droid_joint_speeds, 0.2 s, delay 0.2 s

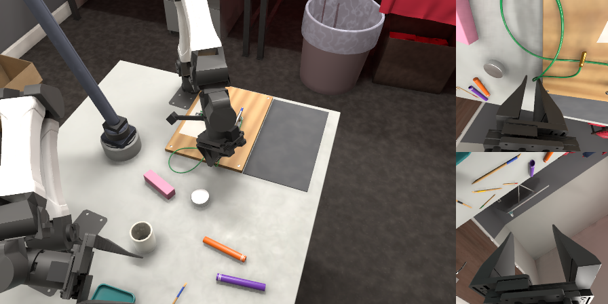R joints -56 -55 164 11 18 -8, 275 -332 929, 94 32 -15, -25 90 35, 75. L joints 51 6 117 37 94 39, 257 29 840, 26 -22 -94, 23 96 -16, 19. Camera 528 -484 1573, -26 58 -77, 92 40 0

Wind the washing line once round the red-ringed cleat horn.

[0.00, 0.00, 0.00, 0.00, 0.00, 0.00, 0.00, 0.01, -0.15, -0.39, 0.52, 0.00, 0.00, 0.28]
